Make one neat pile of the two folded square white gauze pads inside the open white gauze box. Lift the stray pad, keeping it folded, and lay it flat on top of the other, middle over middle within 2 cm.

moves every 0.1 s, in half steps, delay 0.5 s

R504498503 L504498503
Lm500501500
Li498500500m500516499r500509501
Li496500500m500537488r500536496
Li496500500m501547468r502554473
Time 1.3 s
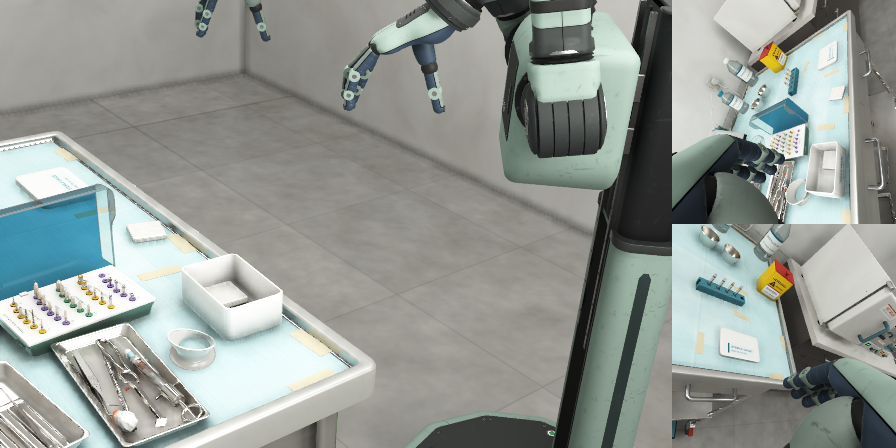C525 R468583593500600500401500510081t513490603i518589604m503590605r489590602e550539628 L524576499501600500599499489080t513510603i518411604m503411605r489410602e573521551

Li497500500m502536463r502544457
Lm501516473r502521462
Lm501504488r501504480
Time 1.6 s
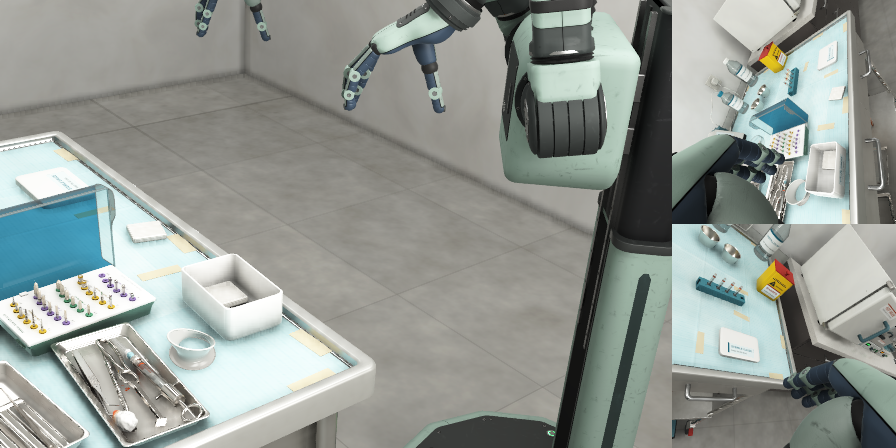C525 R468583593500600500401500510081t513490603i518589604m503590605r489590602e550539628 L524576499501600500599499488080t513510603i517411604m503414605r489412602e573521551

Lm500502494r500501493
Lm500500496r500500495
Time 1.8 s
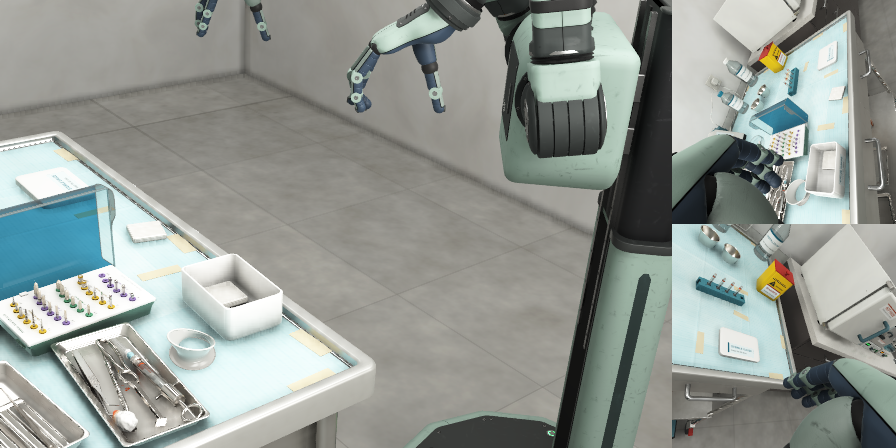C525 R468583593500600500401500511081t513490603i518589604m503590605r489590602e550539628 L524576499501600500599499488073t513510603i515411604m503438599r489434602e573521551

L488502510500504502500t500497501i500503501m500500497
L470506521498510502500t500495501i500504501r500499498
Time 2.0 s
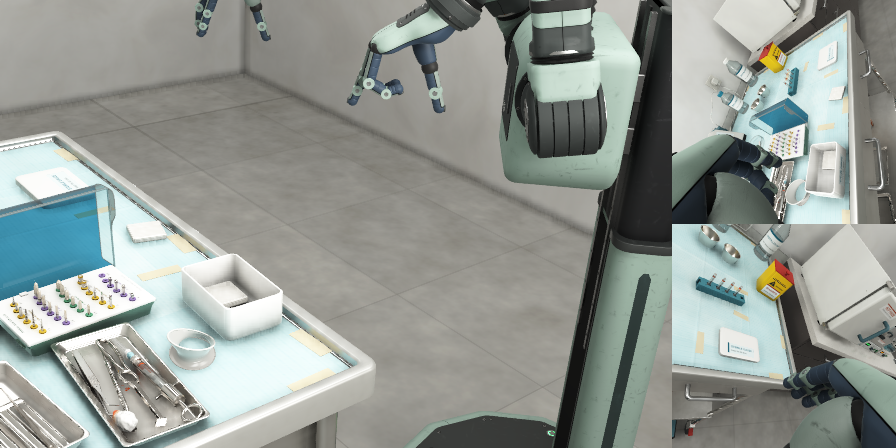C525 R468583593500600500401500511081t513490603i518589604m503590605r489590602e550539628 L524576499501600500599499488061t513510603i513411604m505462572r491466570e573521551

R502500502 L449510534498518502500t500496501
L433514545498522502500t500496501i500505501
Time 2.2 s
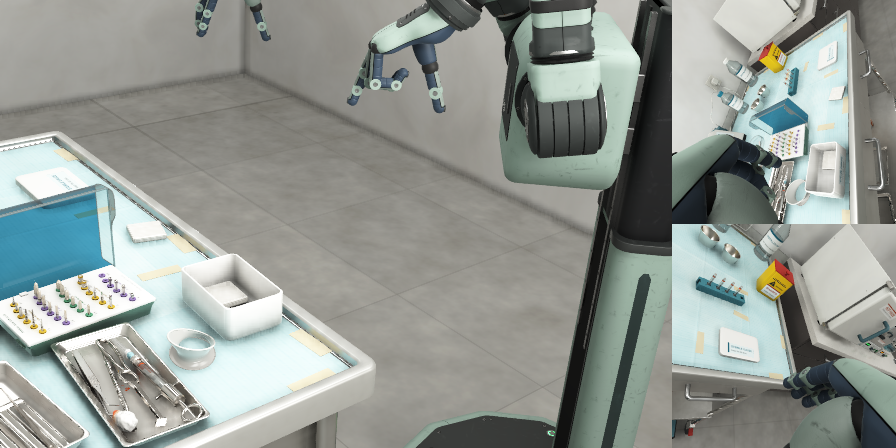C525 R468583593500600500401500510081t513490603i518589604m503590605r489590602e550539628 L524576499501600500599499488060t513511603i513411604m505463566r492467559e573521551

L424520552495524503500t500496500i500504500
L420524553495528505500t500495501i500506501m500500499r500500499e468508498
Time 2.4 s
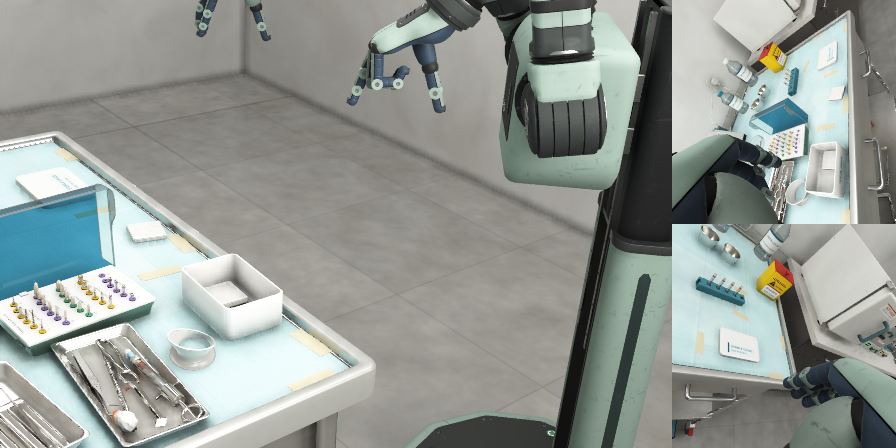C525 R468583593500600500401500510081t513490603i518589604m503590605r489590602e550539628 L523577500500600500599500487060t513510603i513412604m505463563r491467556e572521551

L417528555497528506500t500499500i500501500m500500499r501500500e465510490
L420530553497528504500t500499500m501500500r501500500
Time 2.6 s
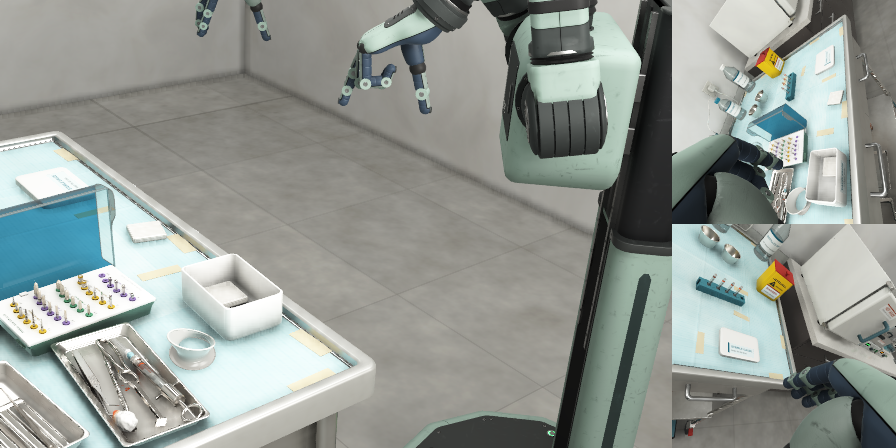C525 R468583593500600500401500510081t513490603i518589604m503590605r489590602e550539628 L518578503500600499598500481054t513506604i513415605m505463563r491466555e570521551

L419534555495528503500t500497500i500504500m500500499r500500499
L420536553495528505500t500500499i500501500m500500501r499500500
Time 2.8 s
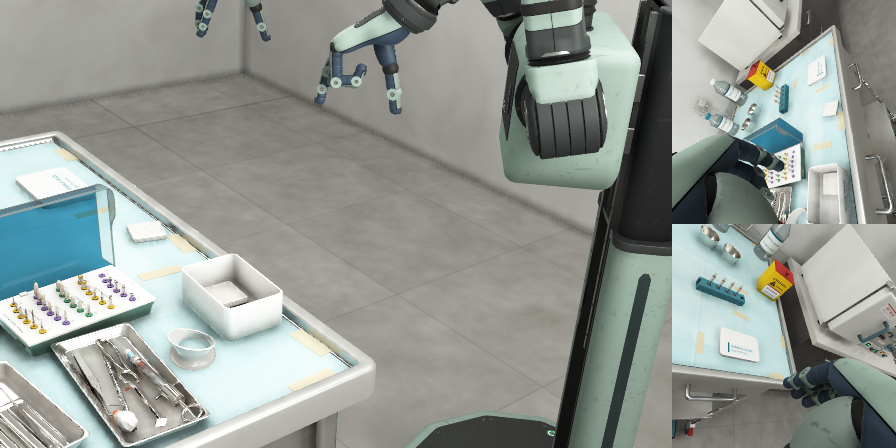C525 R468583593500600500401500510081t513490603i518589604m503590605r489590602e550539628 L509580508499600497596500472051t513505605i513418605m505463563r491466556e566522552

L422540553497528506500t499500500
L422542551497528504500m500500501r500500501
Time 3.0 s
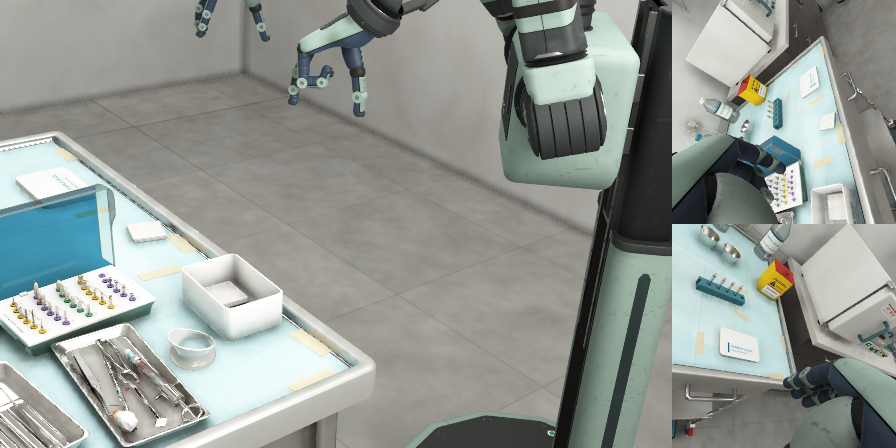C525 R468583593500600500401500510081t513490603i518589604m503590605r489590602e550539628 L502582512498600496593501464048t513502605i513420606m505463562r491466555e564523551

L424544550497528504500e447530477
L426548550495528505500t500499500e447534477
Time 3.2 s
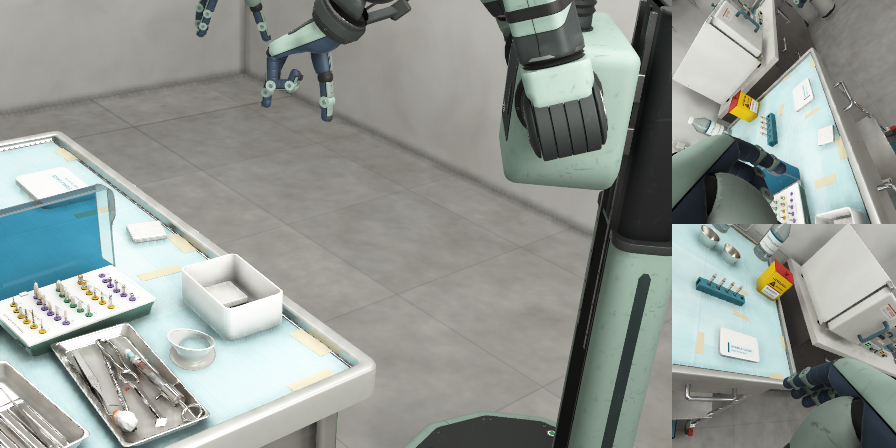C525 R468583593500600500401500510081t513490603i518589604m503590605r489590602e550539628 L493586518497600495589501455048t513502605i513420606m505463562r492466555e559524550

L427552548495528505500e439544479
L429556548497528506500
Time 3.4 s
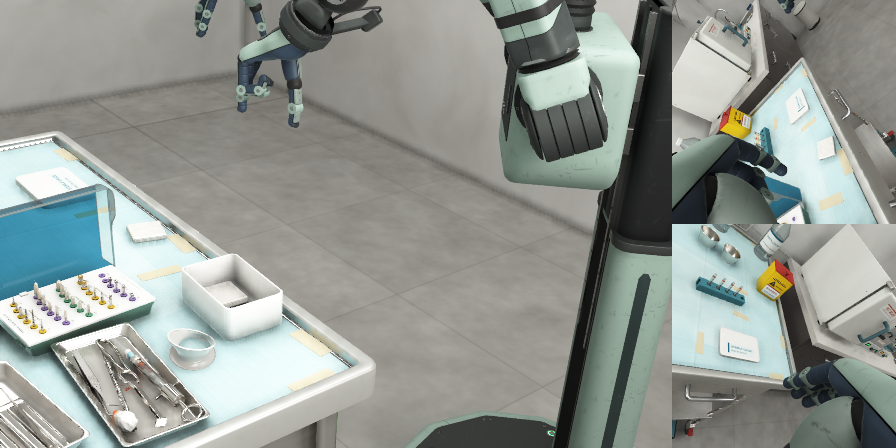C525 R468583593500600500401500510081t513490603i518589604m503590605r489590602e550539628 L484590523494600494584501446045t513501605i513422606m505463562r492466555e554527550

L433560545497528506500
L436564543495528503500
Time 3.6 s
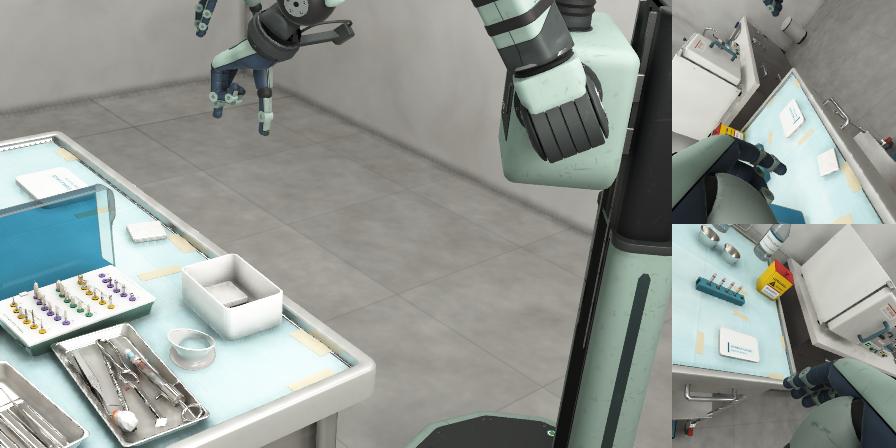C525 R468583593500600500401500510081t513490603i518589604m503590605r489590602e550539628 L475595529493600494578501437047t512502605i513421606m505463563r491466555e547530549

L440570540495528503500
L445576535497528506500
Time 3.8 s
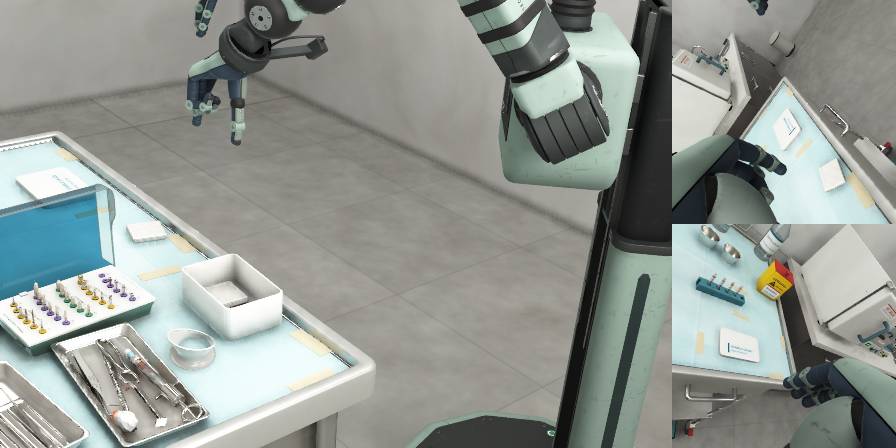C525 R468583593500600500401500510081t513490603i518589604m503590605r489590602e550539628 L467601534491599493570501429046t512501605i513421606m505463563r492466556e542533546

L456578529497522504500
L470576521497516504500
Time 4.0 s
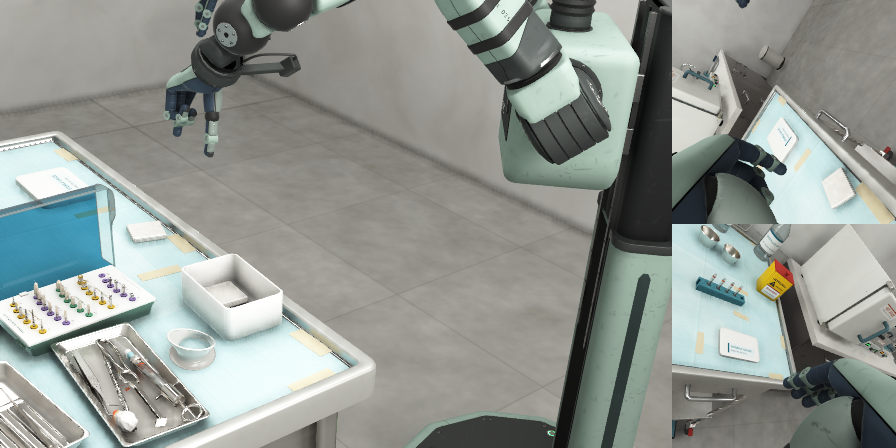C525 R468583593500600500401500510081t513490603i518589604m503590605r489590602e550539628 L459607539489599493562501422046t512501605i513421606m505463563r492466556e535539544

L483564515
L494550509
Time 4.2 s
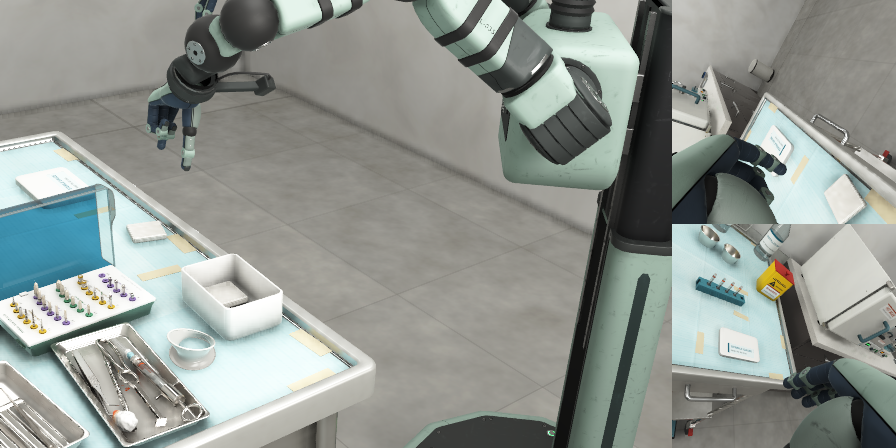C525 R468583593500600500401500510081t513490603i518589604m503590605r489590602e550539628 L450617544487599492551500414046t512501605i513421606m505463563r492466556e525550541

L499530504
L504512503
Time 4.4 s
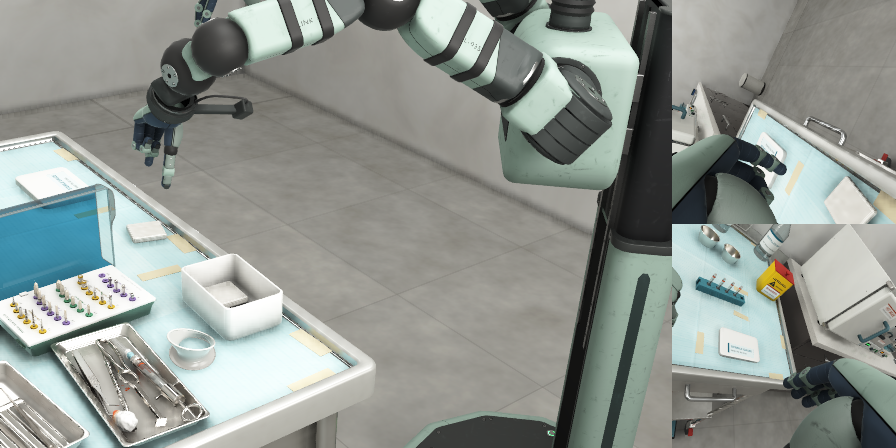C525 R468583593500600500401500510081t513490603i518589604m503590605r489590602e550539628 L445623547485599493544500410046t512501605i513421606m505463563r492466556e522554539

hold
hold
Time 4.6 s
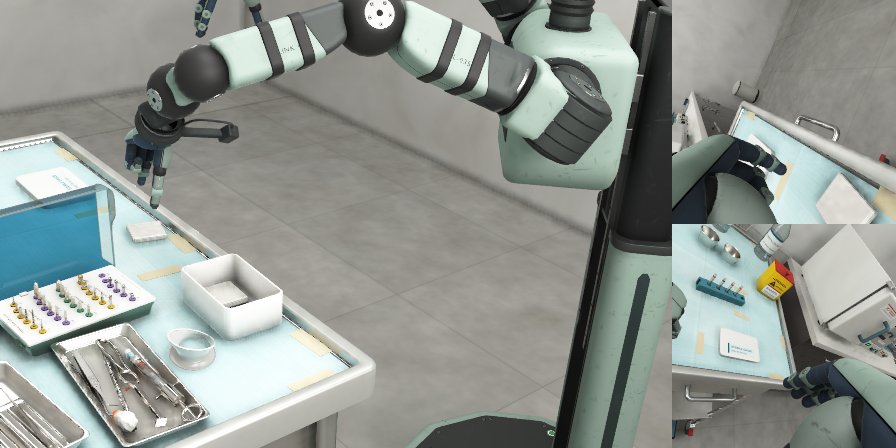C525 R468583593500600500401500510081t513490603i518589604m503590605r489590602e550539628 L442632549484598493540500408046t512501605i513421606m505463563r492466556e518562538

hold
hold
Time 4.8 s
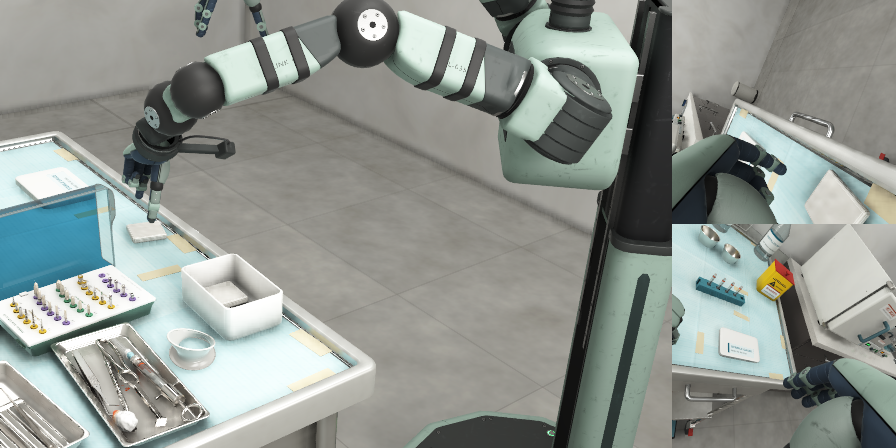C525 R468583593500600500401500510081t513490603i518589604m503590605r489590602e550539628 L441637549484598493540500408046t512501605i513421606m505463563r492466556e516567538

L504496503
L506496503
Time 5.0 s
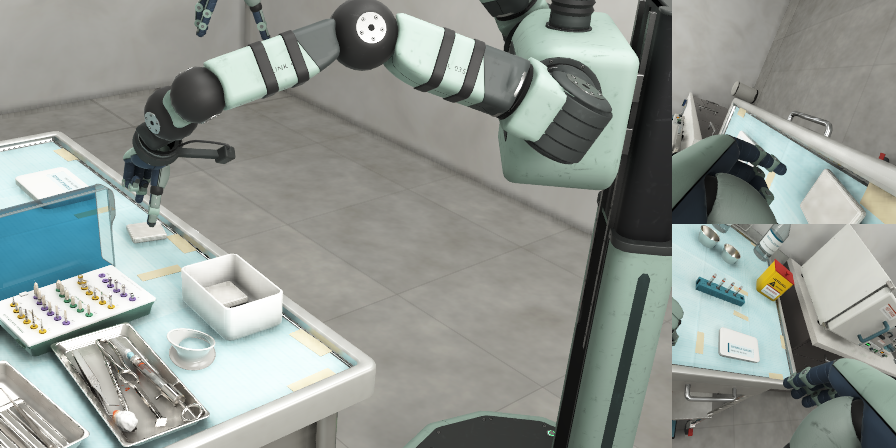C525 R468583593500600500401500510081t513490603i518589604m503590605r489590602e550539628 L441638549484598493540500408046t512501605i513421606m505463563r492466556e516567538

L506496503
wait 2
L504498503
hold
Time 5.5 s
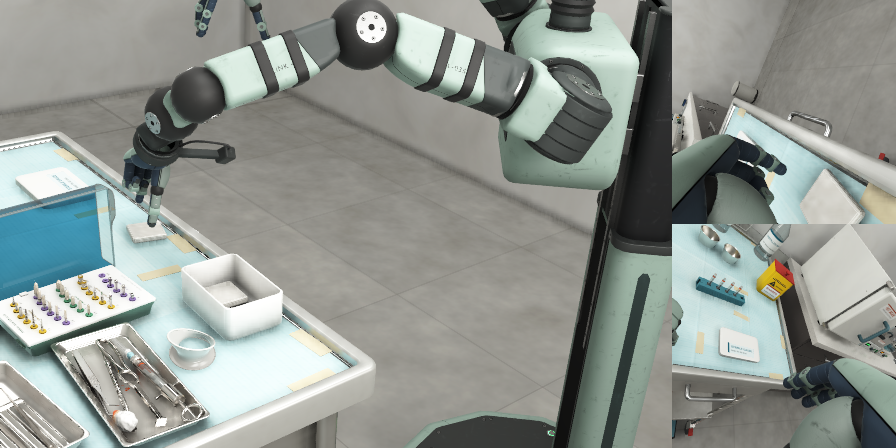C525 R468583593500600500401500510081t513490603i518589604m503590605r489590602e550539628 L441637549484598493540500408046t512501605i513421606m505463563r492466556e516567538

L504502503500502500500
L502506500
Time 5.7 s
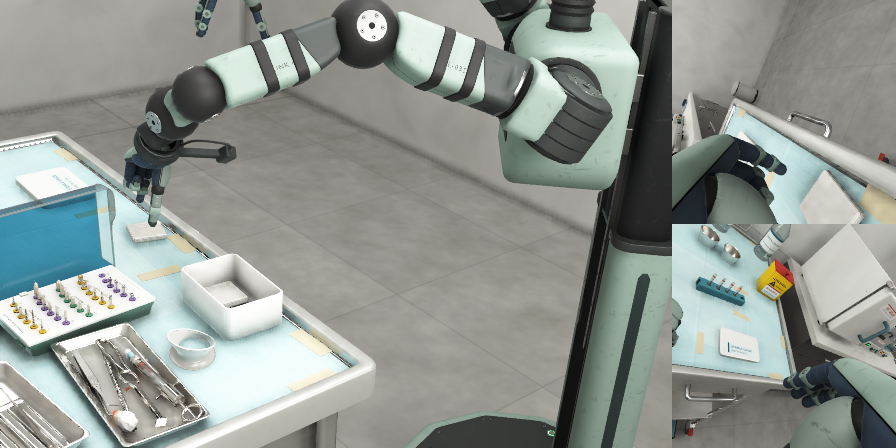C525 R468583593500600500401500510081t513490603i518589604m503590605r489590602e550539628 L441637549484598493540500408046t512501605i513421606m505463563r492466556e516567538

L500510500
L502510500
L502510500
L502508500
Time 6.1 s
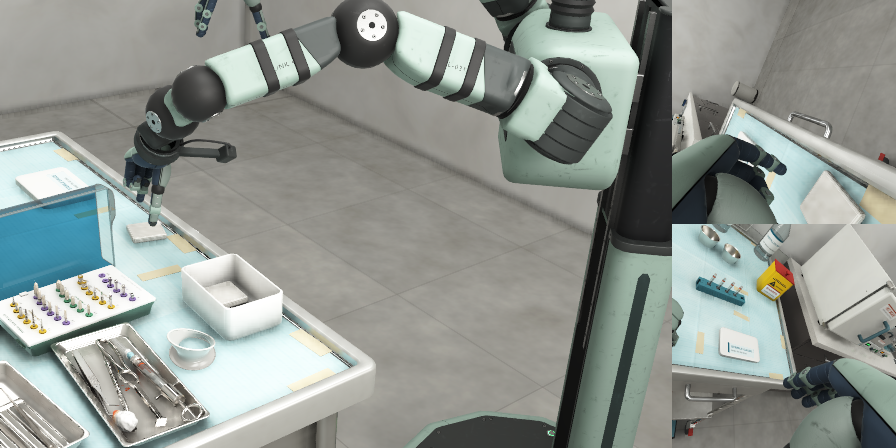C525 R468583593500600500401500510081t513490603i518589604m503590605r489590602e550539628 L441637550484598493540500408046t512501605i513421606m505463563r492466556e516566538

L502508500500502500500
L502510500
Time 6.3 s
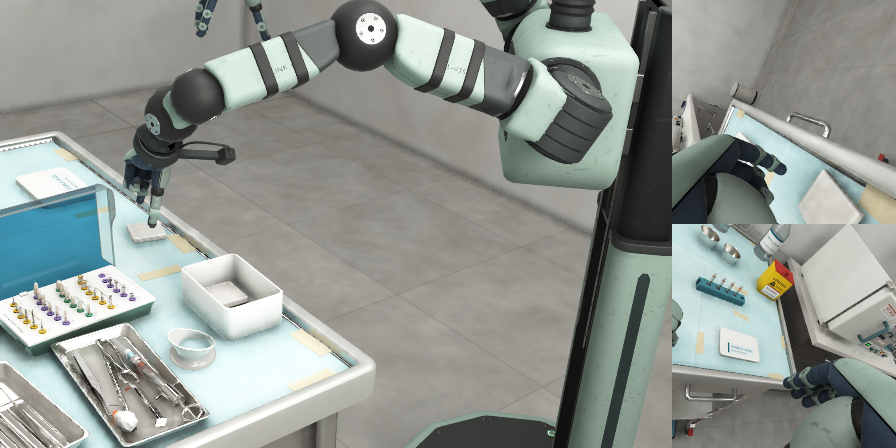C525 R468583593500600500401500510081t513490603i518589604m503590605r489590602e550539628 L441639549484598493539500408046t512501605i513421606m505463563r492466556e516568538

L504510501
L504510503
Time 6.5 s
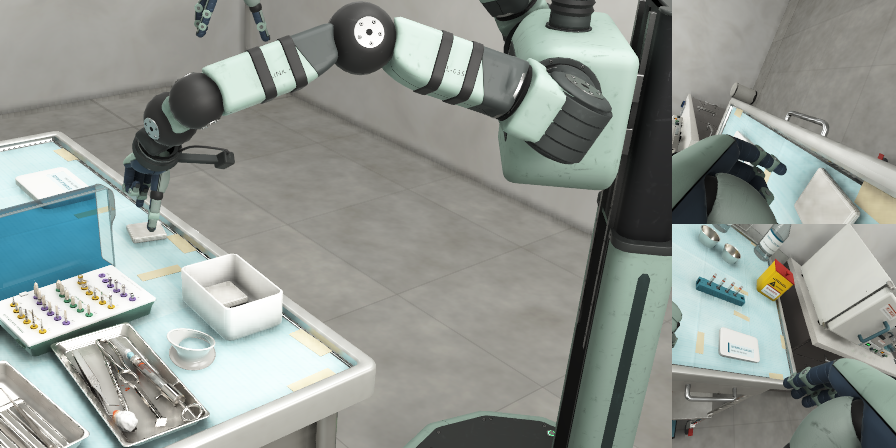C525 R468583593500600500401500510081t513490603i518589604m503590605r489590602e550539628 L441640549484598493539500408046t512501605i513421606m505463563r492466556e515569538

L504510503
L504508503
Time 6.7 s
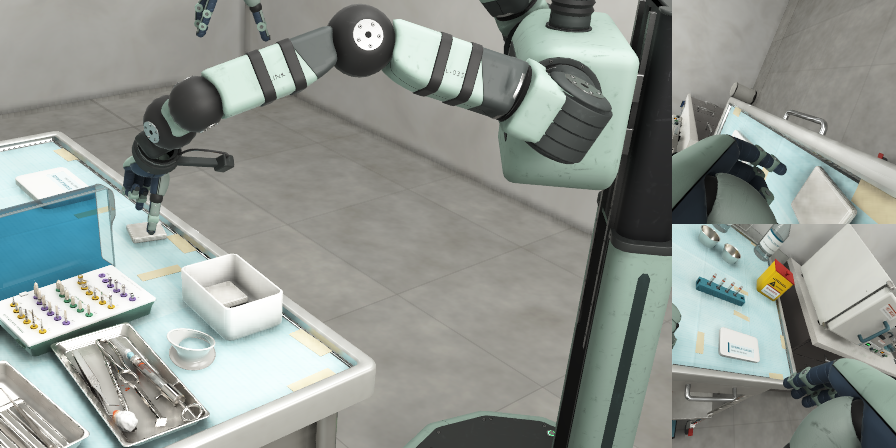C525 R468583593500600500401500510081t513490603i518589604m503590605r489590602e550539628 L441641549484598493539500408046t512501605i513421606m505463563r492466556e515570537

L504508503
L504510503
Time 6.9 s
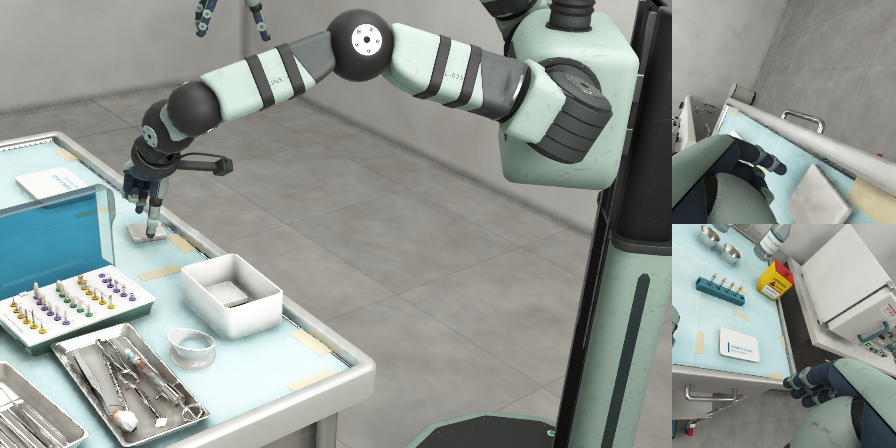C525 R468583593500600500401500510081t513490603i518589604m503590605r489590602e550539628 L441642549484598493538500408046t512501605i513421606m505463563r492466556e515571537

L504510503
L504508503
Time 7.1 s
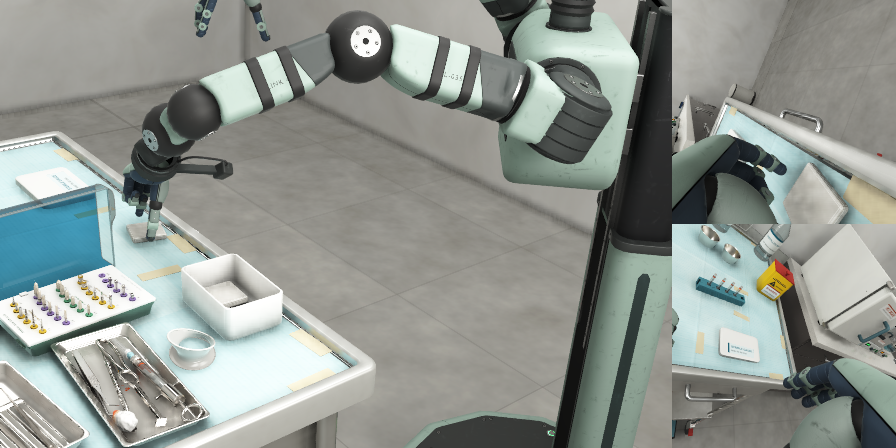C525 R468583593500600500401500510081t513490603i518589604m503590605r489590602e550539628 L441644549484598493538500408046t512501605i513421606m505463563r492466556e514571537

L504498501
Lt501499500
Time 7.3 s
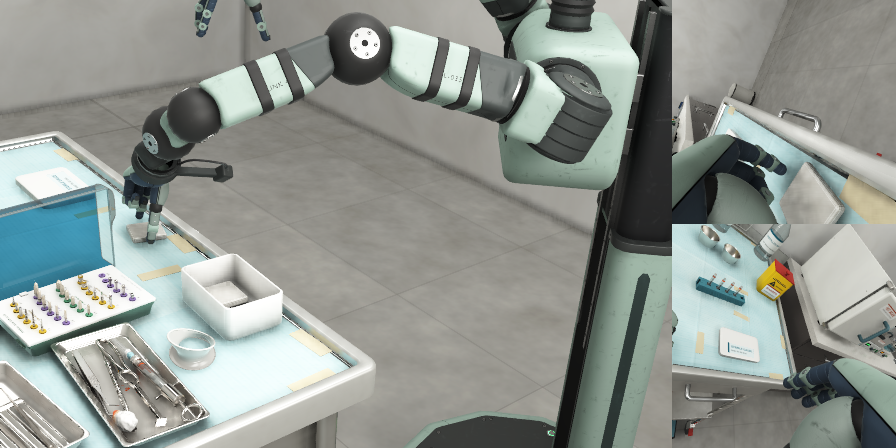C525 R468583593500600500401500510081t513490603i518589604m503590605r489590602e550539628 L441644549484598493538500408046t512501605i513421606m505463563r492466556e514572537

hold
hold
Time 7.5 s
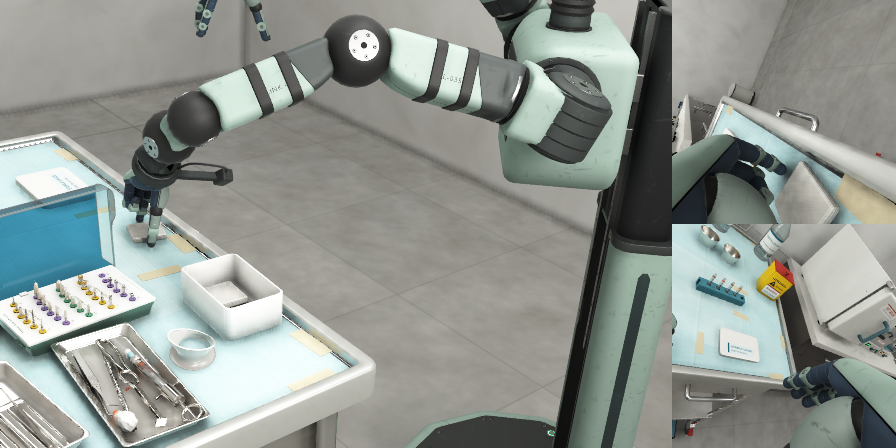C525 R468583593500600500401500510081t513490603i518589604m503590605r489590602e550539628 L441645549484598493538500408046t512501605i513421606m505463563r492466556e514572537

hold
hold
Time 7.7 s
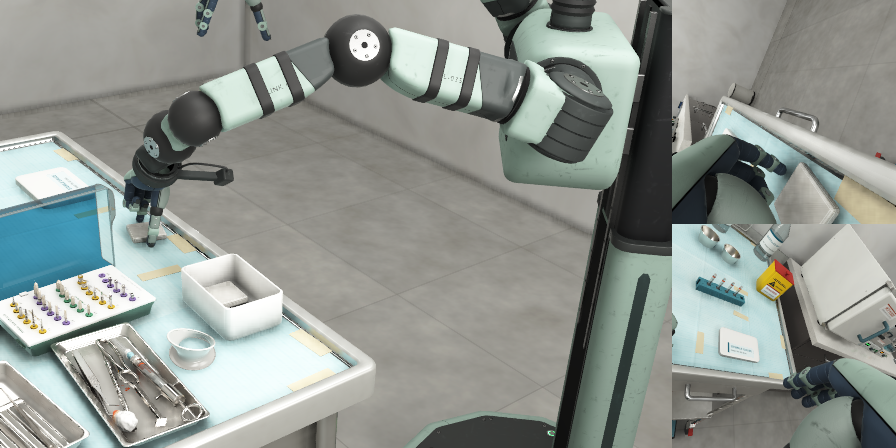C525 R468583593500600500401500510081t513490603i518589604m503590605r489590602e550539628 L441646549484598493538500408047t512502605i513421606m505463563r492466556e514573537

Lt500497500i499503500
L504496503t500493500i499506500
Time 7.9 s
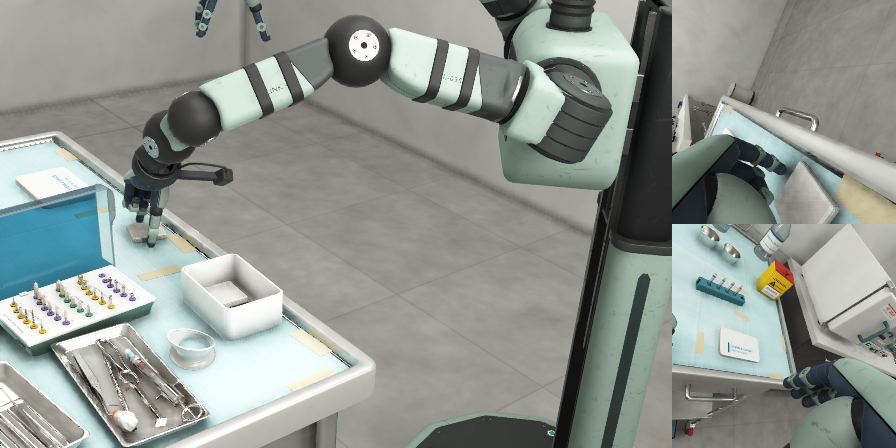C525 R468584593500600500401500510081t513490603i518589604m503590605r489590602e550539628 L441645549484598493538500408047t513501605i513421606m505463563r492466556e514573537

Lt500490500i500509500
Lt500489500i500510500
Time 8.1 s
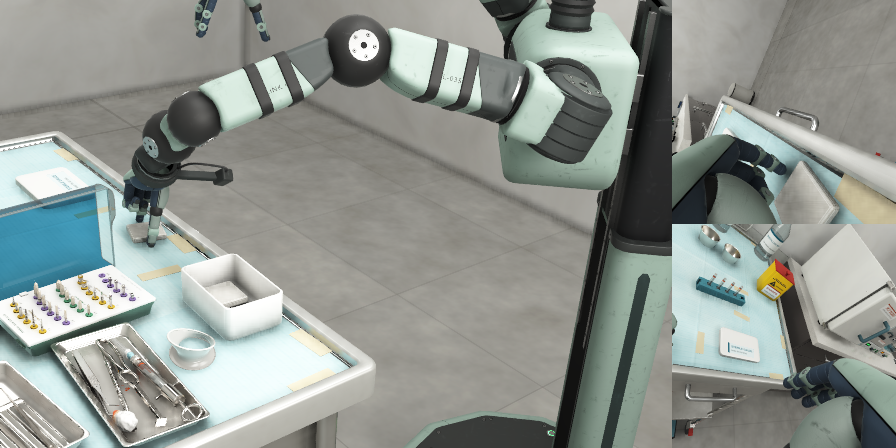C525 R468583593500600500401500510081t513490603i518589604m503590605r489590602e550539628 L441645549484598493538500408046t512501604i513421606m505463563r492466556e514572537

Lt500496500i500503500m500500499r500500499
Lt500496500i500503500m500500497r500500498
Lt500496500i500503500r500500497
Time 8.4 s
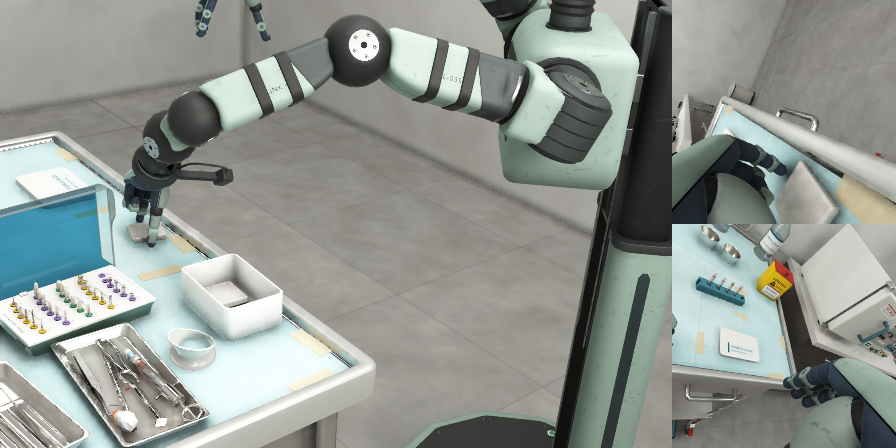C525 R468583593500600500401500510081t513490603i518589604m503590605r489590602e550539628 L441645549484598493538500408043t512499604i512424606m505463563r492466556e514572537

Lm500500497
L502498500t500496500i500504500m500500497r500500498
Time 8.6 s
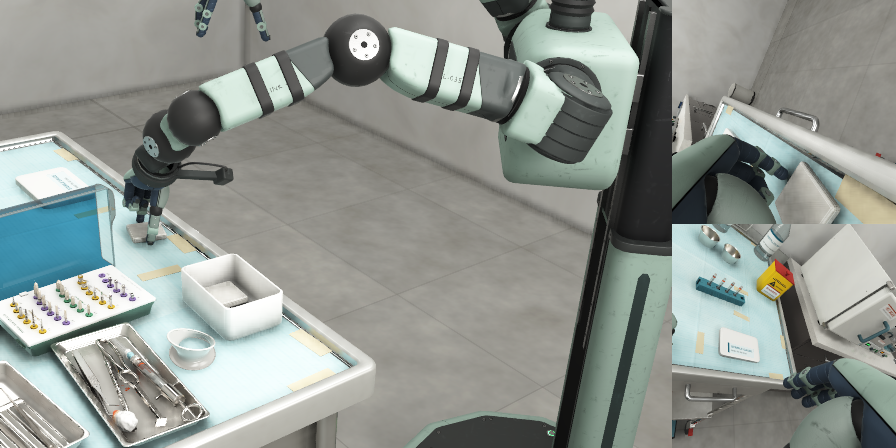C525 R468583593500600500401500510081t513490603i518589604m503590605r489590602e550539628 L441645549484598493538500408035t512494604i512428606m505463563r492466556e514572537

Lt501495500i501504500r500499498
Li501504499
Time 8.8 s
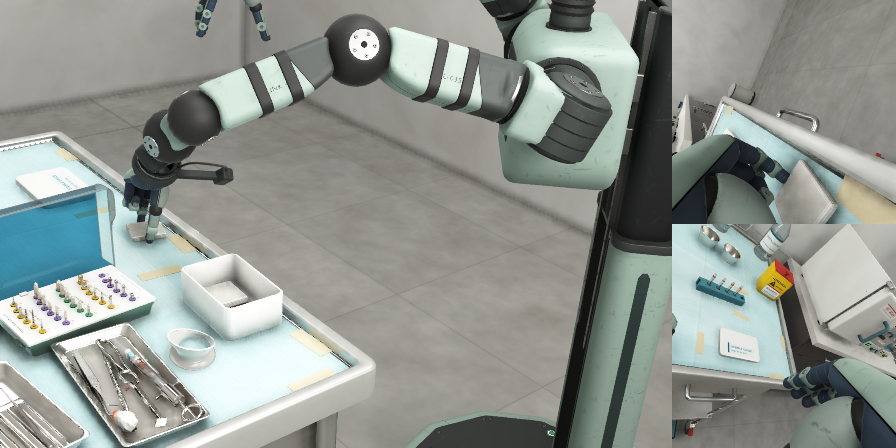C525 R468583593500600500401500510081t513490603i518589604m503590605r489590602e550539628 L441645549484598493538500408031t512491605i512431606m505463562r492466555e514572537

hold
Lm500500501r500500501
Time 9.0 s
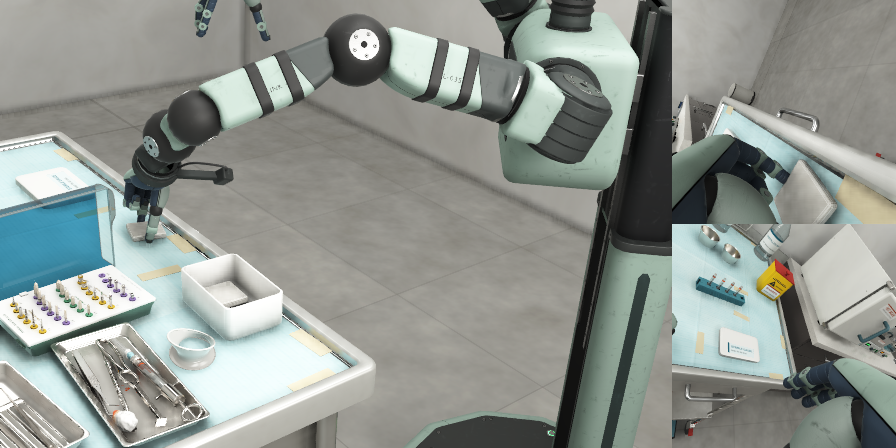C525 R468583593500600500401500510081t513490603i518589604m503590605r489590602e550539628 L441645549484598493538500408028t512489605i512432606m505463560r492466553e514572537

Lt500498500
L504496503t500499500m500500502r500501502
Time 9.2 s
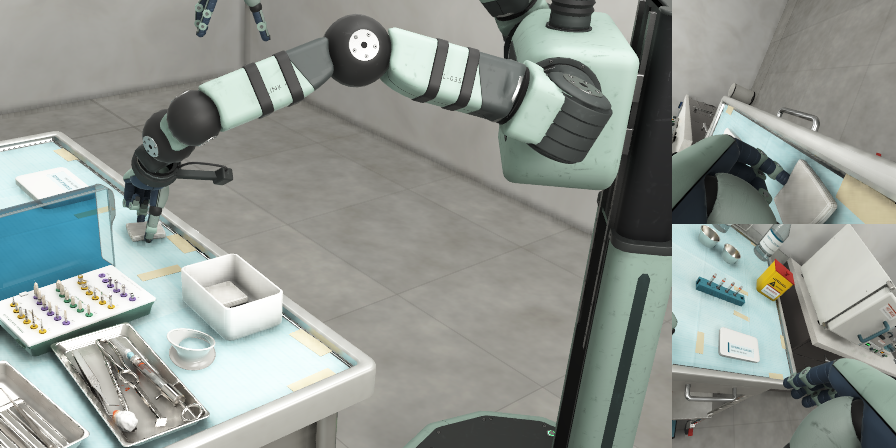C525 R468583593500600500401500510081t513490603i518589604m503590605r489590602e550539628 L441645549484598493538500408026t512487605i512434606m505463558r492466552e514572537

L504486503i499500501m500500502
L504472501
L507452497r500500501
L514434488t500498500i500502500m500500501
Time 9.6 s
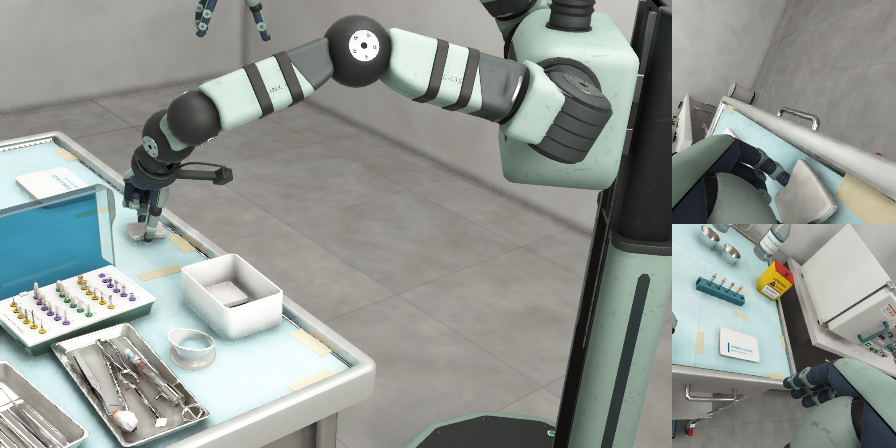C525 R468583593500600500401500510081t513490603i518589604m503590605r489590602e550539628 L441645549484598493538500408023t513485605i513436605m505463558r492465552e514572537

L530426467502498500500r500500501
L544430445504496503500
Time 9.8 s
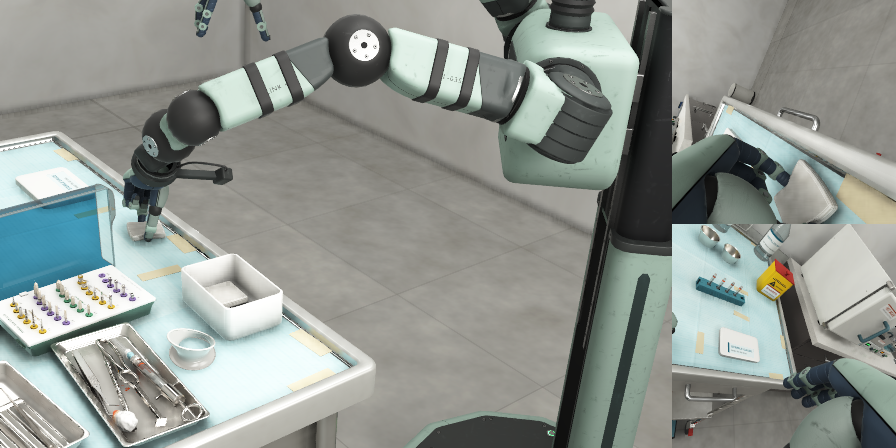C525 R468583593500600500401500510081t513490603i518589604m503590605r489590602e550539628 L441645549484598493538500408023t513485605i513436605m505463559r492466553e514572537

L558448427509492506500i500502500m500500501
L563468418513488506500t500498500e536450456
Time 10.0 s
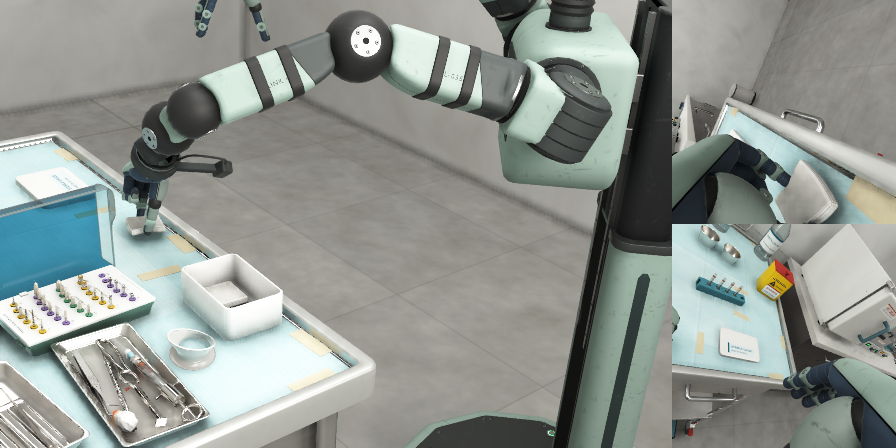C525 R468583593500600500401500510081t513490603i518589604m503590605r489590602e550539628 L441641549484598493538500408023t513485605i512435606m505463560r492466553e515571537

L566482412513488506500e537460441
L567490410513488506500i500502499e540468432
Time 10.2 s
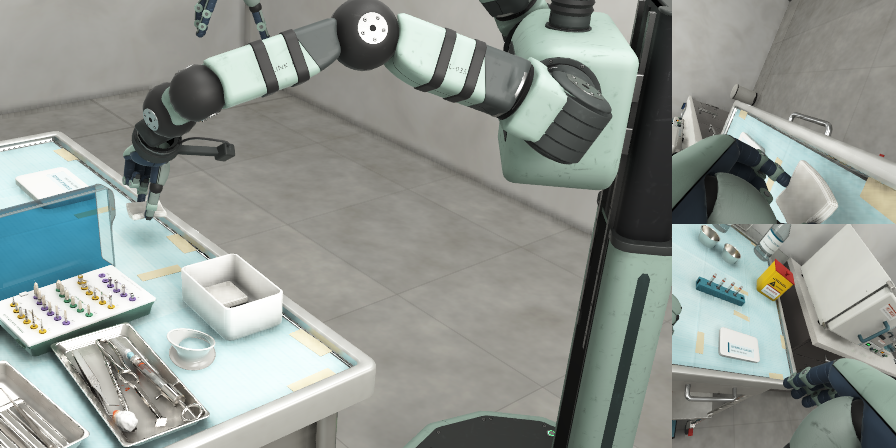C525 R468583593500600500401500510081t513490603i518589604m503590605r489590602e550539628 L442634547484598493538500408023t513485605i512436606m505463560r492466554e516567536

L567500410513486506500i500503499e539480426
L566506414513486508500t500498500e544488420
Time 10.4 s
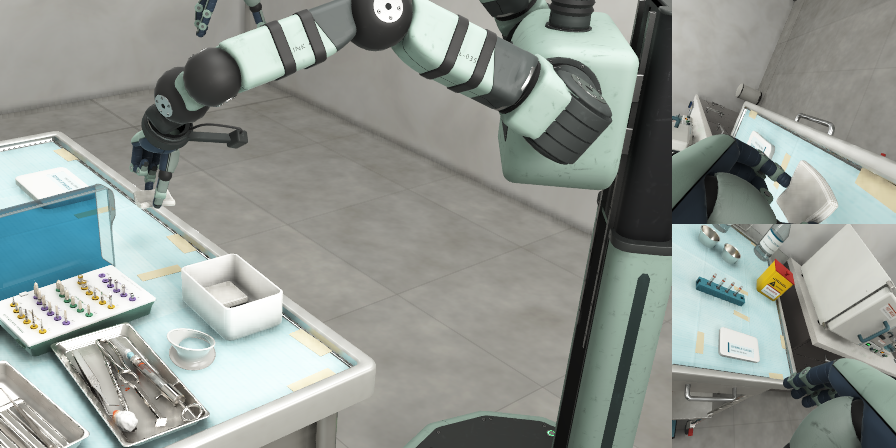C525 R468583593500600500401500510081t513490603i518589604m503590605r489590602e550539628 L447627540482598495540503409022t513484605i512436606m505463561r492466554e519560534

L560512425511488506500e537500425
L552518434511490506500e533510431
